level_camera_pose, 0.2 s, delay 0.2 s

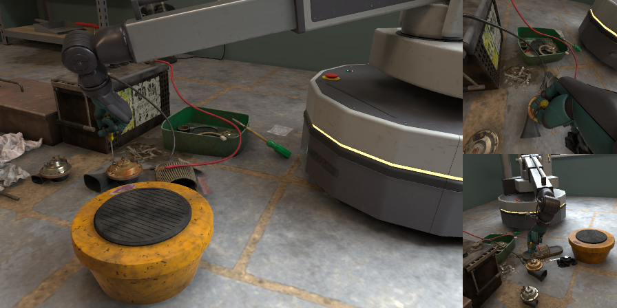R -299 375 850, -43 89 10, 81 33 49, 0, tips 16 48 120, 28 55 121, 5 34 113, -8 29 64, -17 31 57. Camera 517, 1 45 89, 100 -3 0
R425594463457589510581533549000t500500500i500500500m500500500r500500500l500500500

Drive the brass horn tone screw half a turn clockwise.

R426596462452588505572536559000t504528481i491481492m500501501r500500499l501500500
